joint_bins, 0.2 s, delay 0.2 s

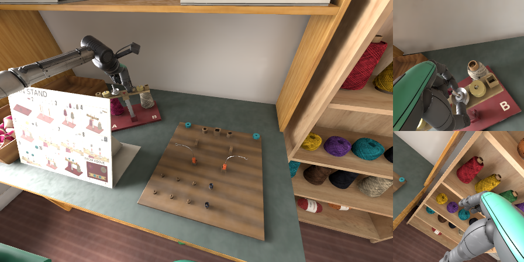R joints 50 91 6 118 98 -101 29, 352 -371 436, 0 0 -100, 100 0 0, 96, tips 15 -12 123, 21 106 124, 4 106 125, -13 107 122, -28 104 102. L joints 94 59 -88 73 64 -60 55, 654 425 179, 9 -10 -99, -85 -52 -3, 15, tips 17 -26 107, 17 -66 108, 6 -45 64, -10 -42 58, -22 -42 52. Torso joints 271. Base. Head 12 39. Camera 126 18 508, 70 17 -70, 21 -98 -2

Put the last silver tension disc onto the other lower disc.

128 128 128 128 128 128 128 255 128 128 128 128 128 128 128 128 128 128 128 128 128 128 128 128 128 128 128 128 128 128 31 128 129 128 128 126 129 128 128 128 128 128 128 128 128 128 128 128 128 128 128 128
